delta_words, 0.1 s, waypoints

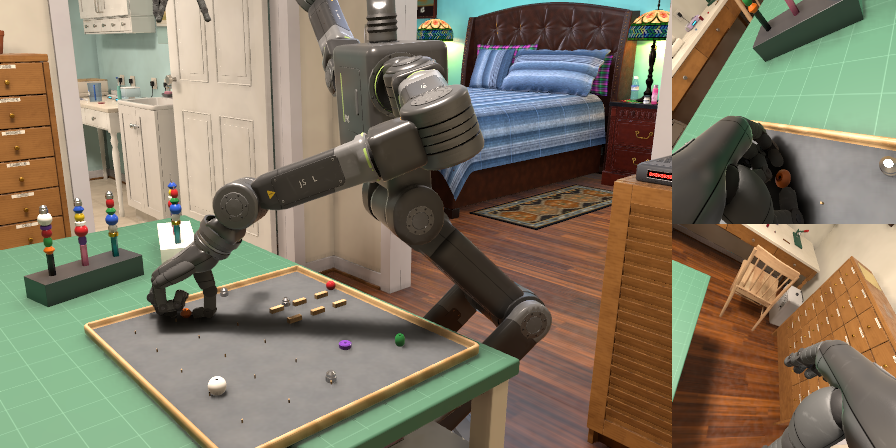R -381 -56 1679, 0 100 0, -97 0 -26, 96, tips 15 -12 123, 21 106 124, 4 106 125, -13 107 122, -28 104 102. L -242 421 923, 0 100 0, 100 0 -8, 13, tips 17 -27 106, 17 -67 107, 7 -43 74, -10 -41 65, -21 -39 59. Base. Camera 423, 0 28 96, 100 1 0

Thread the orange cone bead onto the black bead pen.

R left 1 tipaway 0 L down 1 tipaway 0 close 1t500497500i500502500m500500500r500500499l500500499 B500500500
